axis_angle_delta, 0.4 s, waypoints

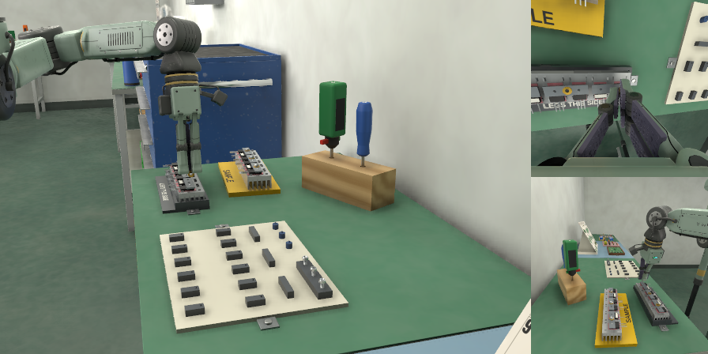R 569 67 840, 1 -23 -97, 8 -97 23, 1. Base. Camera 499 -941 1130, 20 93 -30, 98 -22 -1

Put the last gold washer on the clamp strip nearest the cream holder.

position: -0.4 0.5 -0.3; rotation: -0.08 -0.11 -0.99 2.9; gripper: 0.0
base: 0.0 0.0 0.0
